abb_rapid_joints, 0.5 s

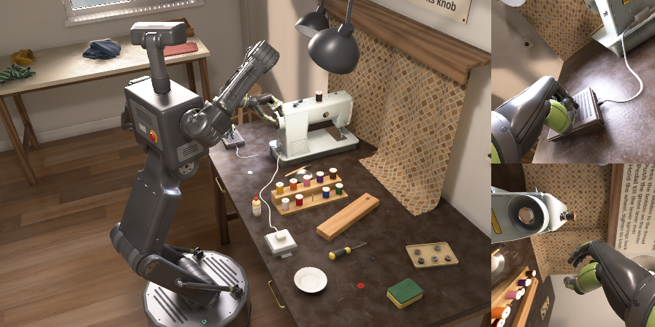R joints 126 4 -129 126 65 -104 102, 429 -145 319, 26 -73 -63, 95 8 30, 29, tips 15 25 124, 24 69 125, 6 68 125, -10 40 66, -21 39 59. L joints -2 45 -26 111 7 -33 37, 460 235 43, 36 -9 -93, -90 22 -37, 0, tips 21 -44 81, 17 -51 125, 6 -43 74, -10 -40 66, -22 -38 60. Torso joints 456. Base. Camera -643 -1346 1214, 49 66 -57, 77 -63 -6
T_ROB_R: MoveAbsJ [126.2,3.8,-128.6,126.3,65.0,-103.6,102.0], vmax, fine, tool0;
T_ROB_R: g_MoveTo 28.6;
T_ROB_R: Set_thumb [14.8,24.9,124.2];
T_ROB_R: Set_index [23.9,68.7,124.9];
T_ROB_R: Set_middle [6.4,68.4,125.1];
T_ROB_R: Set_ring [-9.8,40.2,65.9];
T_ROB_R: Set_little [-21.5,39.1,59.2];
T_ROB_L: MoveAbsJ [-2.1,44.7,-26.1,110.7,7.0,-33.0,37.3], vmax, fine, tool0;
T_ROB_L: g_MoveTo 0.0;
T_ROB_L: Set_thumb [21.2,-43.9,80.5];
T_ROB_L: Set_index [16.8,-50.5,125.2];
T_ROB_L: Set_middle [6.1,-43.4,74.0];
T_ROB_L: Set_ring [-10.1,-40.4,65.9];
T_ROB_L: Set_little [-22.3,-38.4,60.1];
Set_torso [455.9];
Set_base [0.0,0.0,0.0];

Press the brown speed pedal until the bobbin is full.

T_ROB_R: MoveAbsJ [126.1,3.8,-128.7,126.1,65.0,-103.4,101.8], vmax, fine, tool0;
T_ROB_R: Set_thumb [15.0,25.0,124.2];
T_ROB_R: Set_index [23.9,68.6,124.9];
T_ROB_R: Set_middle [6.4,68.3,125.2];
T_ROB_R: Set_ring [-9.9,40.3,65.7];
T_ROB_R: Set_little [-21.3,39.2,59.2];
T_ROB_L: MoveAbsJ [-1.7,44.3,-26.8,109.2,7.1,-33.1,36.9], vmax, fine, tool0;
T_ROB_L: Set_thumb [21.2,-44.0,80.6];
T_ROB_L: Set_index [15.7,-56.8,126.3];
T_ROB_L: Set_middle [6.2,-43.9,74.2];
T_ROB_L: Set_ring [-10.1,-40.4,65.8];
T_ROB_L: Set_little [-22.3,-38.4,60.0];
